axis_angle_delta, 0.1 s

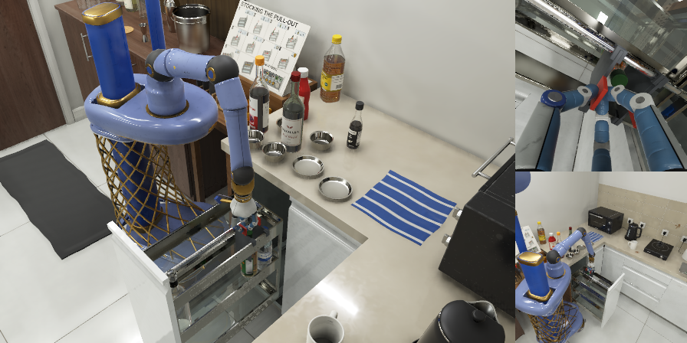R 470 -191 292, 0 0 -100, 34 94 0, 2, tips 0 -12 146, 5 5 145, -6 5 144. Base. Camera 980 -1163 1480, -33 69 -65, 90 43 1

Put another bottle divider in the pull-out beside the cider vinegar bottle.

position: 0.0 0.0 -0.3; rotation: 0.75 0.32 0.57 0.2; gripper: 0.0; thumb: 0.0 -0.1 0.0; index: 0.1 0.0 0.0; middle: -0.1 0.0 0.0
base: 0.0 0.0 0.0
